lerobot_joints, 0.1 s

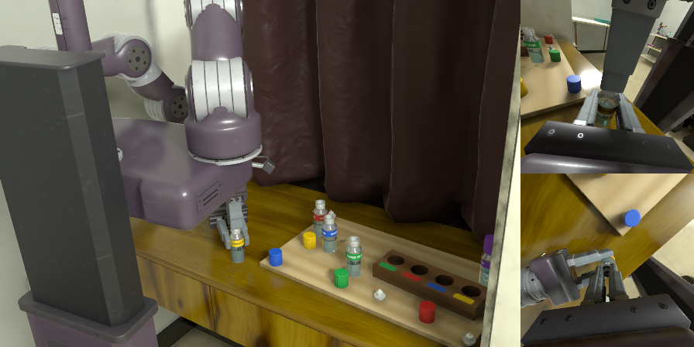R joints -31 43 37 115 0 -15 -102, 261 -68 105, -1 0 -100, -73 -68 1, 12. L joints -17 89 43 30 -122 -84 -164, 260 -69 56, -70 -66 -26, -68 73 0, 33. Torso joints 827. Base. Camera -734 -704 770, 79 44 -42, 46 -88 -6
{"right_j1.pos": -31.1, "right_j2.pos": 43.3, "right_j3.pos": 36.6, "right_j4.pos": 115.0, "right_j5.pos": -0.1, "right_j6.pos": -14.6, "right_j7.pos": -101.8, "right_grip.pos": 13, "left_j1.pos": -17.3, "left_j2.pos": 88.8, "left_j3.pos": 42.8, "left_j4.pos": 30.4, "left_j5.pos": -122.5, "left_j6.pos": -84.0, "left_j7.pos": -164.1, "left_grip.pos": 35, "t1.pos": 827.0, "forward.pos": 0.0, "left.pos": 0.0, "turn_left.pos": 0.0}

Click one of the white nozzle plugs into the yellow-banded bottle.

{"right_j1.pos": -31.1, "right_j2.pos": 43.2, "right_j3.pos": 36.6, "right_j4.pos": 115.2, "right_j5.pos": -0.5, "right_j6.pos": -14.5, "right_j7.pos": -101.4, "right_grip.pos": 10, "left_j1.pos": -17.4, "left_j2.pos": 89.0, "left_j3.pos": 42.6, "left_j4.pos": 30.2, "left_j5.pos": -122.4, "left_j6.pos": -83.8, "left_j7.pos": -164.0, "left_grip.pos": 32, "t1.pos": 827.5, "forward.pos": 0.0, "left.pos": 0.0, "turn_left.pos": 0.0}
